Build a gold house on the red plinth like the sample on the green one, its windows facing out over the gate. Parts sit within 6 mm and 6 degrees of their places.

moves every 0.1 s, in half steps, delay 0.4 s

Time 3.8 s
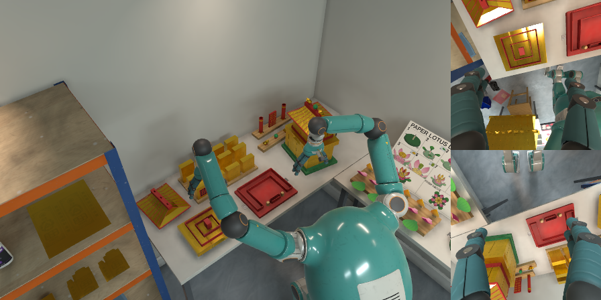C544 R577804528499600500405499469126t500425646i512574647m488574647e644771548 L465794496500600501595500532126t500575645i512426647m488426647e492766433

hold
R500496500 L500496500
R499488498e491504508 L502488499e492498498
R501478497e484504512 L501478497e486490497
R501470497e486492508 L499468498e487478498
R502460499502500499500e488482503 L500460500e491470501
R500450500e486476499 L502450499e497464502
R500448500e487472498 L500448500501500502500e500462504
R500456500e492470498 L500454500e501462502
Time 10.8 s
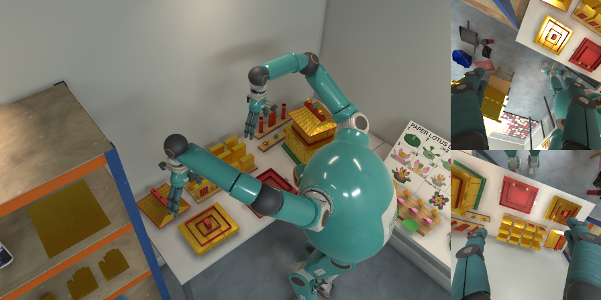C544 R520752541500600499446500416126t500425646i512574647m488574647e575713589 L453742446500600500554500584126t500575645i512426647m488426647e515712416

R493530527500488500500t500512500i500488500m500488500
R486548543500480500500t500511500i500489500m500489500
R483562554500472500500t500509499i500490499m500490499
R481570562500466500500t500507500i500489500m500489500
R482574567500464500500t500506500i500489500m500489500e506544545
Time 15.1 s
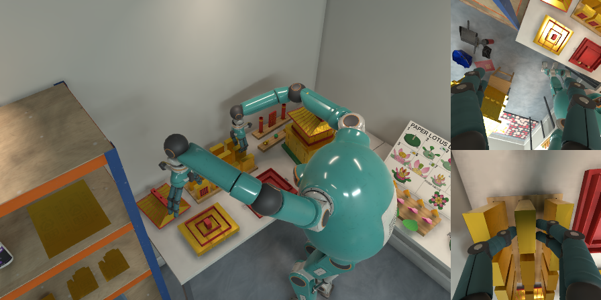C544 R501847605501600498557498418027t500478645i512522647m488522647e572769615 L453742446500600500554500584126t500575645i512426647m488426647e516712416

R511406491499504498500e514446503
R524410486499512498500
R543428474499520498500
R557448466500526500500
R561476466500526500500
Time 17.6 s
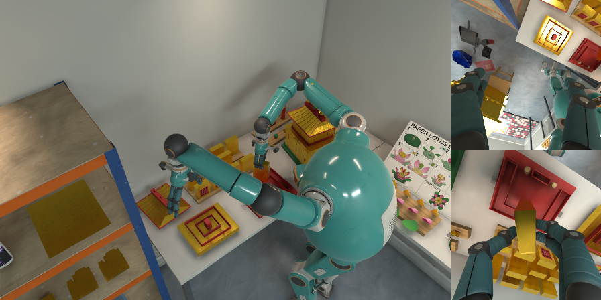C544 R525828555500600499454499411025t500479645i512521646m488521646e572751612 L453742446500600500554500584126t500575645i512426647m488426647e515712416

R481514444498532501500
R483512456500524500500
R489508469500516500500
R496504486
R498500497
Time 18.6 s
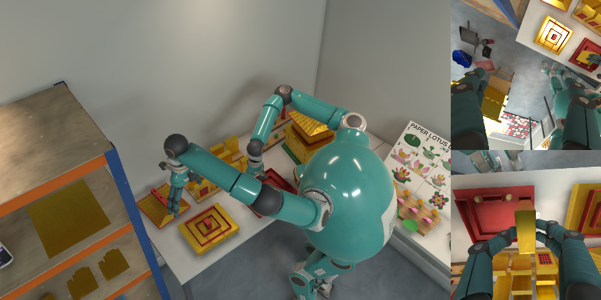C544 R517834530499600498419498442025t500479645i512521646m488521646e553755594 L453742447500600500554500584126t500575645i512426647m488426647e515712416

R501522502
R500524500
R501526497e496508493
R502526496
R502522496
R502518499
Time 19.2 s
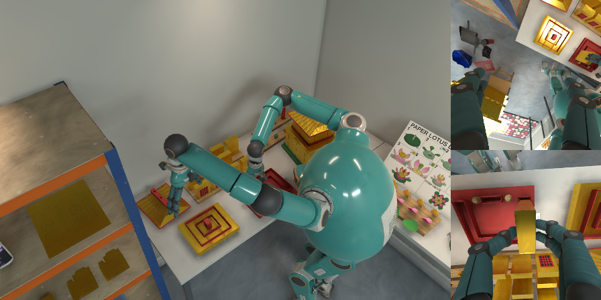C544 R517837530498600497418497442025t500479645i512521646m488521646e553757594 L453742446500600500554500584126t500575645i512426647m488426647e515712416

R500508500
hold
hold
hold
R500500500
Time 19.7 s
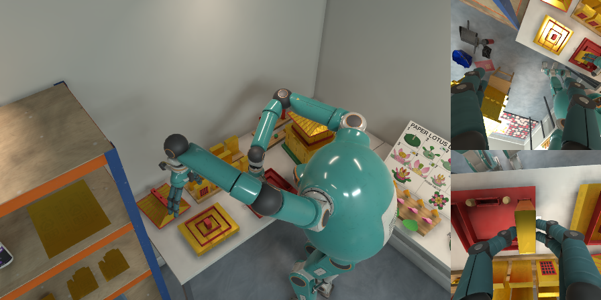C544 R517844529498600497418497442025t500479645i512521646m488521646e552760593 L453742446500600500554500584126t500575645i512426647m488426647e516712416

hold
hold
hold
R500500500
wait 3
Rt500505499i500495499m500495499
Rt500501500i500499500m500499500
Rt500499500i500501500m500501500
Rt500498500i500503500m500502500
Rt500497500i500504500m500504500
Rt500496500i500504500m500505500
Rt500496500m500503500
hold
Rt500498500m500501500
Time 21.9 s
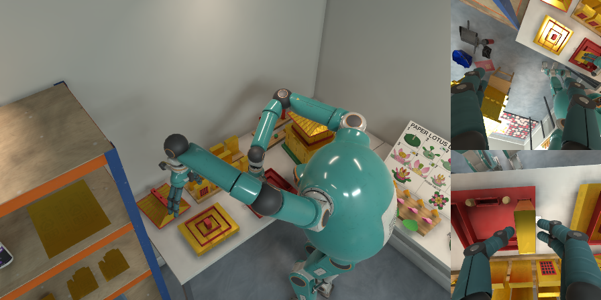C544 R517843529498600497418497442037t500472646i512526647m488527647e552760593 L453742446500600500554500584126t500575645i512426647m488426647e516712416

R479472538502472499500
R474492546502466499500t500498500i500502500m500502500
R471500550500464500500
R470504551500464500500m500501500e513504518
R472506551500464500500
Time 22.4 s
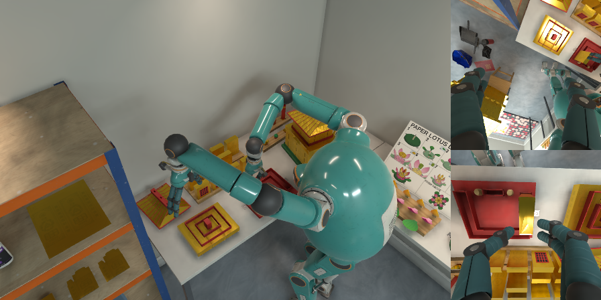C544 R515833534498600497425497434037t500472646i512526647m488527647e555755595 L453742446500600500554500584126t500575645i512426647m488426647e516712416

R470504551500462500500
R470504551503462501500
R471504552503462501500
R472504551500462500500
R471504550500462500500
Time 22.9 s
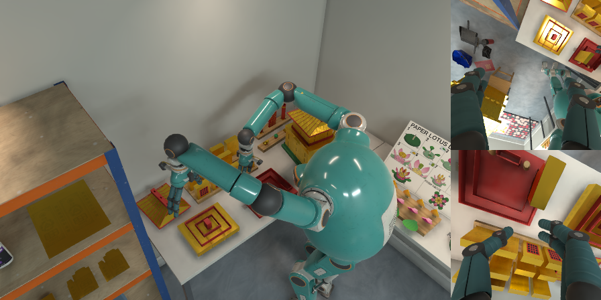C544 R507833548499600497452497412041t500470646i512528647m488528647e558756600 L453742446500600500554500584126t500575645i512426647m488426647e515712416

R470506551500462500500
R470504551500462500500e500506500
R471504550500462500500
R471504550501462502500
R471506550503462501500
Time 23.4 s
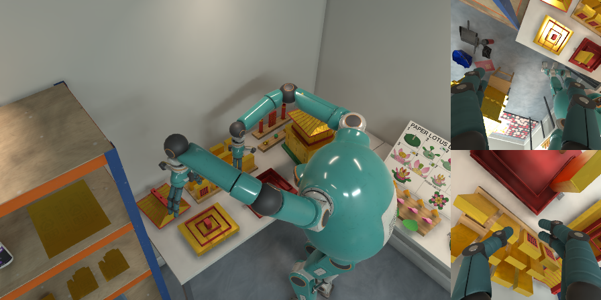C544 R498835562500600498486498401041t500470646i512528647m488528647e560760603 L453742446500600500554500584126t500575645i512426647m488426647e516712416

R470502551502464499500
R470502551500464500500
R470504551500462500500
R471504550501462502500
R473502544501466502500
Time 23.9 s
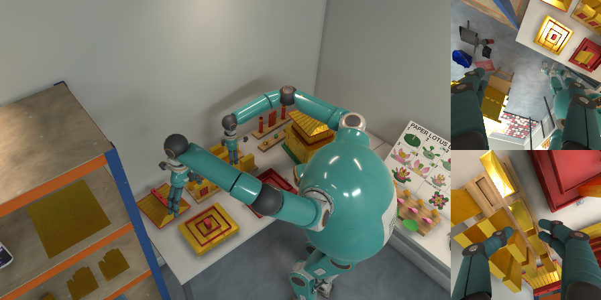C544 R490836576501600499522498402041t500470646i512528647m488528647e559763603 L453742447500600500554500584126t500575645i512426647m488426647e516712416

R479502536500474500500
R487502522500484500500
R494500510503492501500
R498500504
hold
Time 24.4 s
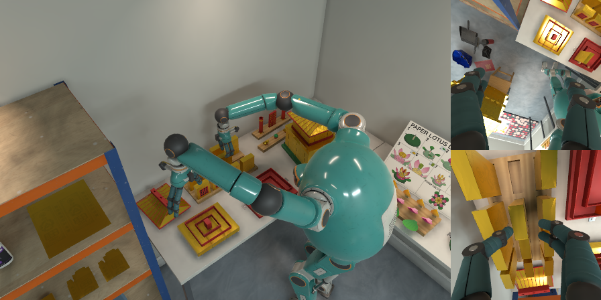C544 R483837589501600498552498415041t500470646i512528647m488528647e556767599 L453742446500600500554500584126t500575645i512426647m488426647e516712416

hold
R502512499t500502500i500499500m500499500
R502524499t500505499i500497499m500496499e499506498
R500534500497500499500t500501500i500499500m500499500e498512497
R499534498
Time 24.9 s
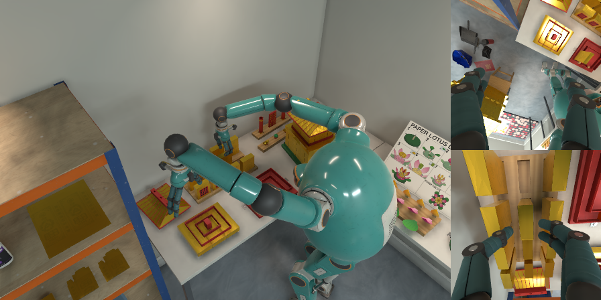C544 R481838592501600499557499418041t500470646i512528647m488528647e555768597 L453742446500600500554500584126t500575645i512426647m488426647e516712416

R502532499
R500520500t500504500i500496500m500496500
R500514500t500505500i500495500m500495500
Rt500505500i500495500m500495500
Rt500505500i500495500m500495500
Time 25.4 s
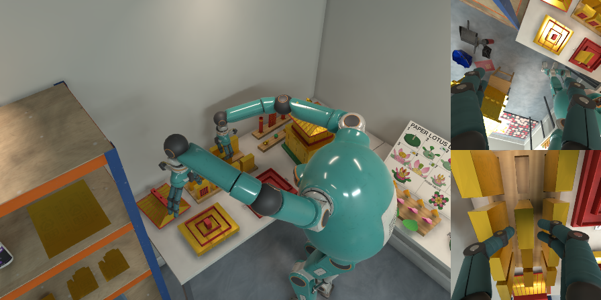C544 R482845591502600498557497418038t500472646i512527646m488527647e554771597 L453742446500600500554500584126t500575645i512426647m488426647e515712416

Rt500504500i500495500m500495500
Rt500503499i500498499m500498499
R500498500t500506498i500497499m500496499
R500480500t500509497i500495498m500495498
R501458497
R501430495500504500500t500509497i500493498m500493498
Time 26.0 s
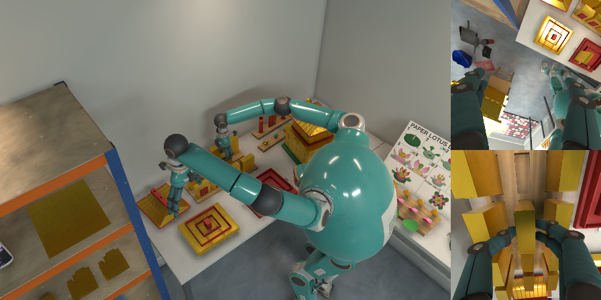C544 R482848591501600498557498418026t500478646i512521647m488521647e554773596 L453742446500600500554500584126t500575645i512426647m488426647e515712416

R505412492500508500500
R509410483500516500500e512444509
R513424476500524500500e512448509
R517444469500530500500
R519466465499534498500
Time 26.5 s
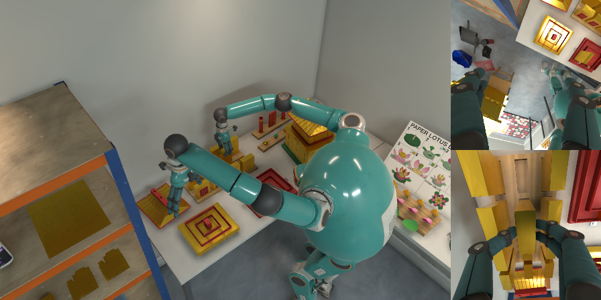C544 R482836590501600498555498417025t500479645i512521646m488521646e555768598 L453742446500600500554500584126t500575645i512426647m488426647e515712416

R519482465497536499500
R518494464498538501500
R517496466500538500500
R518496464499536498500
R518498464499536498500
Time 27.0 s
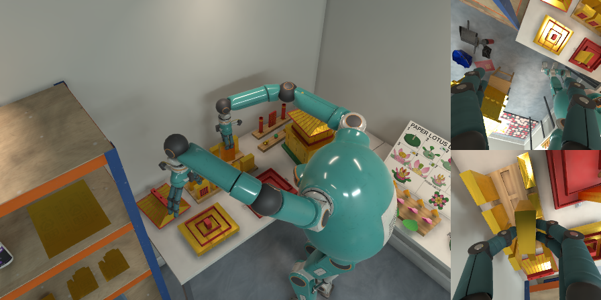C544 R486819583501600498532498405025t500479645i512521646m488521646e558756600 L453742446500600500554500584126t500575645i512426647m488426647e515712416

R516498465500536500500e504484500
R519496465500536500500e504482500
R519496465497536499500e504486500
R518498464498536501500
R518498464500536500500
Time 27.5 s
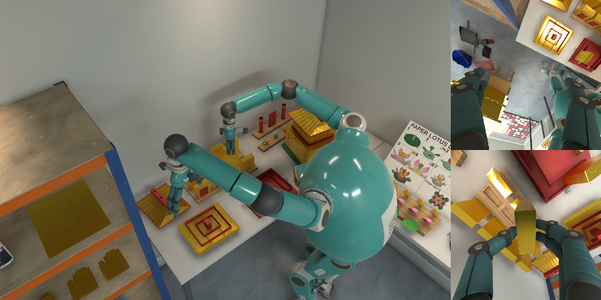C544 R491818573500600498497498400025t500479645i512521646m488521646e560754602 L453742446500600500554500584126t500575645i512426647m488426647e515712416

R519498465499536498500
R516496465499536498500
R516496465500536500500
R518498464498536501500
R519498465498536501500
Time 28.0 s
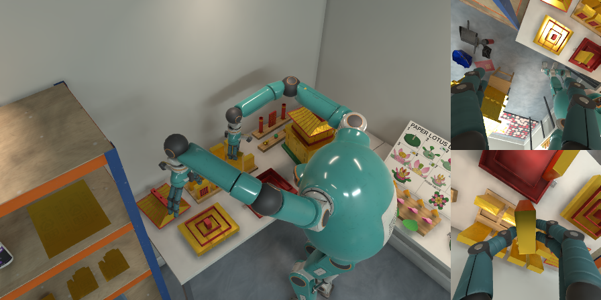C544 R496817563499600497463497407025t500479645i512521646m488521646e561750602 L453742446500600500554500584126t500575645i512426647m488426647e516712416

R519502465499536498500
R517518469499534498500
R514538473500530500500e493504492
R509562480500522500500e489518493
R506576487500514500500e486532497
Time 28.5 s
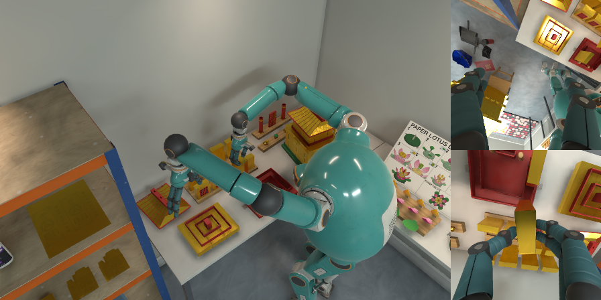C544 R501816553498600497434497425025t500479645i512521646m488521646e561747601 L453742446500600500554500584126t500575645i512426647m488426647e516712416

R505570492500508500500
R501548497
R500524500
hold
hold
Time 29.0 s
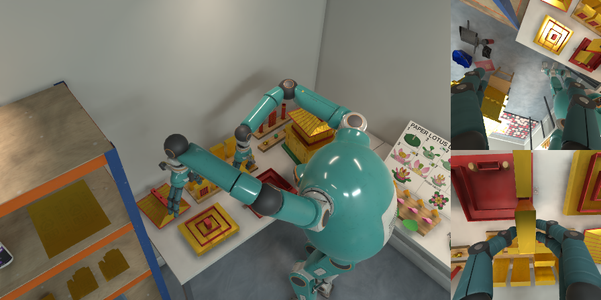C544 R504831547499600497419497441025t500479645i512521646m488521646e558751598 L453742447500600500554500584126t500575645i512426647m488426647e515712416

hold
R506504494501500502500
R510510489
R507516491
R502522496
R500526500
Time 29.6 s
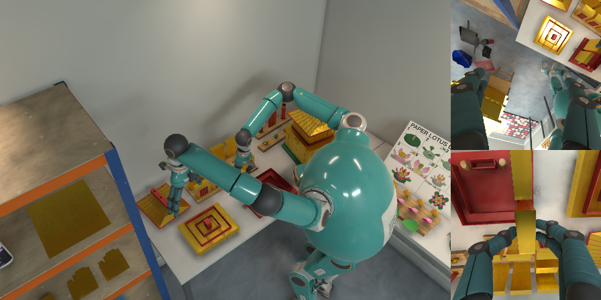C544 R504836547498600497419497442025t500479645i512521646m488521646e557755598 L453742446500600500554500584126t500575645i512426647m488426647e515712416

R501526502
R501522502
R500516500
R500510500
hold
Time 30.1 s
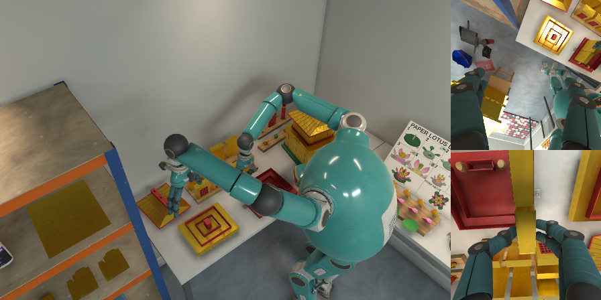C544 R506840545497600498419496442025t500479645i512521646m488521646e556757598 L453742446500600500554500584126t500575645i512426647m488426647e515712416

hold
Rt500504499i500497499m500496499
Rt500499500i500499500m500499500
Rt500498500i500502500m500502500
Rt500497500i500503500m500503500
Rt500497500i500504500m500504500
Rt500497500i500504500m500504500
Rt500497500
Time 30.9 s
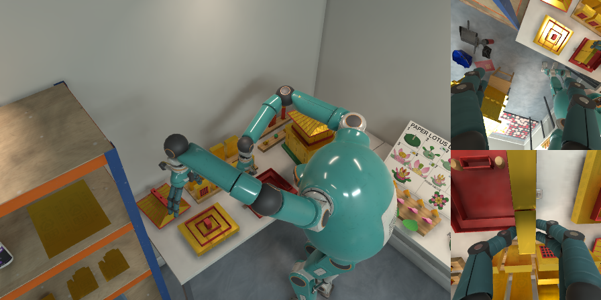C544 R506844545497600497419496442025t500479645i512521646m488521646e556760598 L453742446500600500554500584126t500575645i512426647m488426647e515712416

Rt500497500
hold
hold
R500488500
R500468500e503474498
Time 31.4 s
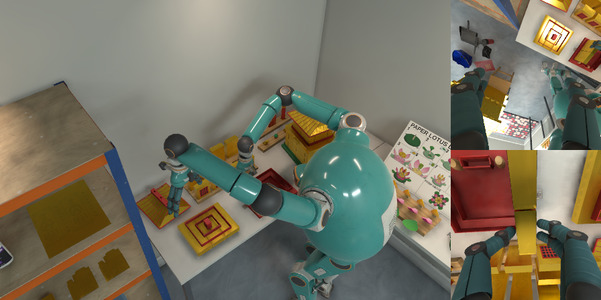C544 R506844545497600498419496442035t500474645i512526646m488526647e556760598 L453742446500600500554500584126t500575645i512426647m488426647e515712416

R499448503500502500500t500498500i500502500m500502500
R498434508500506500500
R497442518500512500500
R493462535500522500500
R491488547499530498500
R490502553499532498500
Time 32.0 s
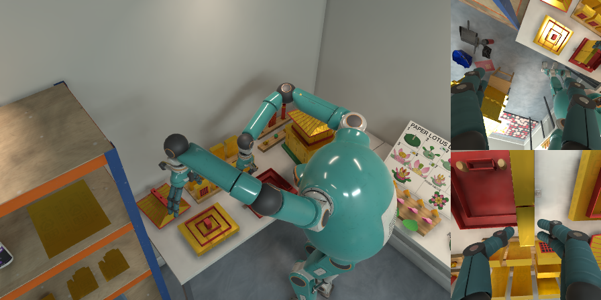C544 R506838546497600498418496442038t500472645i512527646m488527647e557755598 L453742446499600500554500584126t500575645i512426647m488426647e516712416

R488508558502536499500
R489508560502536499500
R488506558500536500500e515500514
R488506558500536500500e514498512
R488508558500536500500
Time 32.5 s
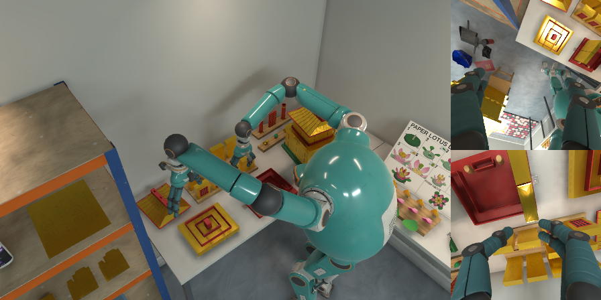C544 R504829556497600498408497461041t500470645i512528646m488528647e561751603 L453742446500600500554500584126t500575645i512426647m488426647e516712416

R490510557500536500500
R488506558501536502500
R488508558501536502500
R488508558500536500500
R488508558500536500500
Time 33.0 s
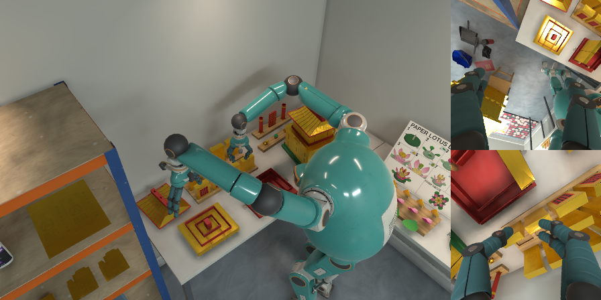C544 R500832572498600499400498495041t500470645i512529646m488528647e565752607 L453742446500600500554500584126t500575645i512426647m488426647e516712416

R488508558500536500500
R488506558503534501500
R488506558503536501500e497504499
R488508558500536500500e496506498
R488506558500536500500
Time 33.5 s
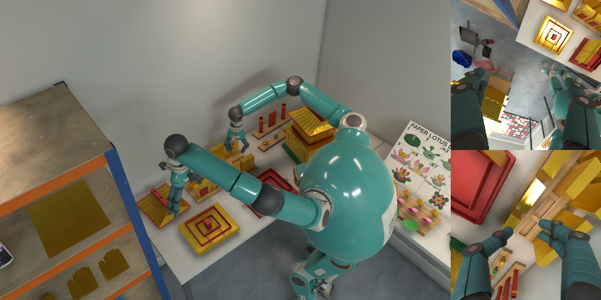C544 R497834589498600500405498530041t500470645i512529646m488528647e567755609 L453742446500600500554500584126t500575645i512426647m488426647e516712416

R488506558501536502500
R489506556501534502500
R489506556501534502500
R490506546501528502500
R492504533501520502500
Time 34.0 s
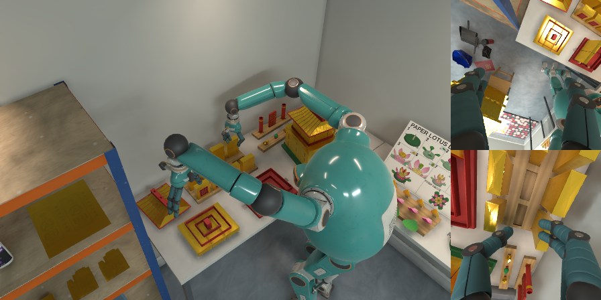C544 R494836605499600501421499561041t500470645i512529646m488528647e567758609 L453742446500600500554500584126t500575645i512426647m488426647e516712416

R495500519502512499500
R500500507
hold
R500502500501500502500
hold
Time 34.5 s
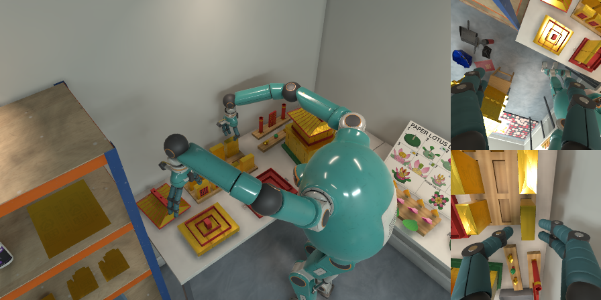C544 R491838618498600501441498581041t500470645i512529646m488528647e564762608 L453742446500600500554500584126t500575645i512426647m488426647e516712416

hold
R498510501t500502500i500498500m500498500
R498522501t500506499i500496499m500496499
R497532499t500502500i500499500m500498500
R497534499
